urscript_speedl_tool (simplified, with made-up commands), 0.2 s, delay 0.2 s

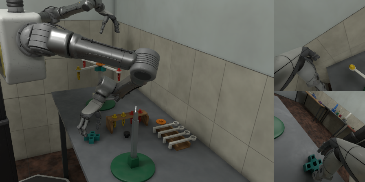R -187 650 1028, 0 100 0, -67 0 -75, 67, tips 12 9 134, 26 93 135, 7 93 135, -11 43 71. L -163 274 1640, 0 100 0, -80 0 -60, 104, tips 9 10 133, 25 -112 135, 7 -113 135, -11 -113 131. Base. Camera 705, 2 39 92, 100 -5 0

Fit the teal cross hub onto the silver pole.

right: speedl(in_tool([-0.001, 0.000, 0.058, 0.00, 0.00, 0.00]), a=5)
right: rq_move(90)
right: set_thumb([0.000, 0.000, 0.000])
right: set_index([0.000, 0.000, 0.000])
right: set_middle([0.000, 0.000, 0.000])
right: set_ring([0.000, 0.000, 0.000])
left: speedl(in_tool([0.000, 0.000, 0.000, 0.00, 0.00, 0.00]), a=5)
left: rq_move(0)
left: set_thumb([0.000, 0.000, 0.000])
left: set_index([0.000, 0.000, 0.000])
left: set_middle([0.000, 0.000, 0.000])
left: set_ring([0.000, 0.000, 0.000])
set_base([0.000, 0.000, 0.00])
